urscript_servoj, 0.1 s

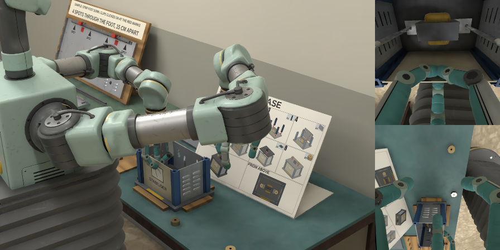R joints 107 47 -98 111 -113 109 52, 457 -227 247, 0 0 -100, -91 41 0, 78, tips 0 -47 147, 41 23 147, -40 23 147. L joints 82 25 -91 117 -133 110 1, 403 70 109, -1 2 -100, 56 -83 -2, 0, tips 0 7 145, 5 -2 146, -8 -4 146. Torso joints 379. Base. Camera -308 -1259 909, 48 78 -41, 84 -53 -3
servoj([1.8647, 0.8196, -1.7040, 1.9420, -1.9749, 1.9088, 0.9137]) # right
rq_move(116) # right
set_thumb([0.000, -0.047, 0.147]) # right
set_index([0.041, 0.023, 0.147]) # right
set_middle([-0.040, 0.023, 0.147]) # right
servoj([1.4353, 0.4414, -1.5926, 2.0401, -2.3257, 1.9135, 0.0126]) # left
rq_move(255) # left
set_thumb([0.000, 0.007, 0.145]) # left
set_index([0.005, -0.002, 0.146]) # left
set_middle([-0.008, -0.004, 0.146]) # left
set_torso([0.379])
set_base([0.000, 0.000, 0.0000])

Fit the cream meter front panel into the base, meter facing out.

rq_move(115) # right
set_index([0.041, 0.024, 0.147]) # right
set_middle([-0.041, 0.024, 0.147]) # right
servoj([1.4463, 0.4417, -1.5866, 2.0436, -2.3166, 1.9213, 0.0115]) # left
rq_move(198) # left
set_thumb([0.000, 0.026, 0.146]) # left
set_index([0.024, -0.013, 0.147]) # left
set_middle([-0.024, -0.014, 0.147]) # left
set_base([0.000, 0.000, 0.0002])
